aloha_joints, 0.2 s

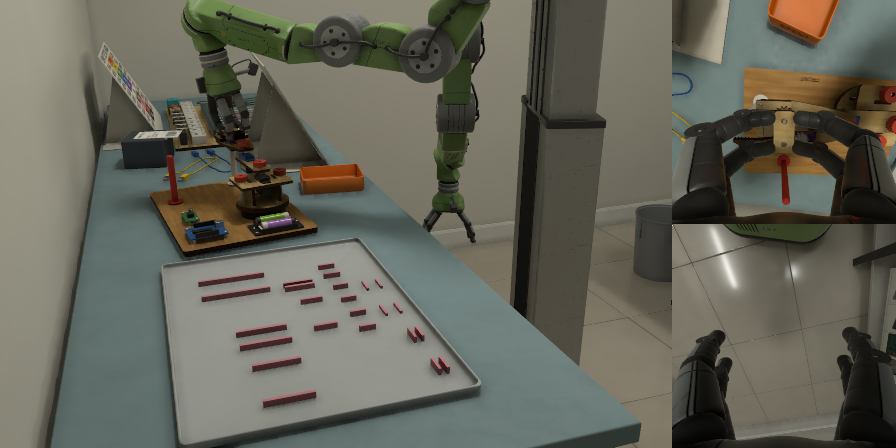R joints 92 2 -12 71 160 72 60, 71 -458 518, 0 0 -100, 99 13 0, 126, tips 18 -74 147, 18 74 147, -18 74 147, -18 -74 147. L joints -16 32 54 20 125 148 78, 581 25 965, -16 -5 -99, -51 86 4, 17, tips 19 16 130, 18 -16 129, -18 -17 129, -18 17 130. Torso joints 704. Base. Camera 246 1480 1314, 8 -93 -36, -100 -7 -3
[-0.286, 0.551, 0.939, 0.343, 2.186, 2.588, 1.369, 0.13, 0.019, 0.016, 0.130, 0.018, -0.016, 0.129, -0.018, -0.017, 0.129, -0.018, 0.017, 0.130, 1.611, 0.032, -0.205, 1.234, 2.797, 1.250, 1.052, 1.00, 0.018, -0.074, 0.147, 0.018, 0.074, 0.147, -0.018, 0.074, 0.147, -0.018, -0.074, 0.147, 0.704, 0.000, 0.000, 0.000]

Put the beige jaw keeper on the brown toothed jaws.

[-0.286, 0.554, 0.933, 0.340, 2.187, 2.588, 1.370, 0.01, 0.019, 0.014, 0.129, 0.018, -0.013, 0.128, -0.018, -0.013, 0.128, -0.018, 0.013, 0.128, 1.609, 0.032, -0.205, 1.236, 2.796, 1.251, 1.053, 1.00, 0.018, -0.074, 0.147, 0.018, 0.074, 0.147, -0.018, 0.074, 0.147, -0.018, -0.074, 0.147, 0.704, 0.000, 0.000, 0.000]
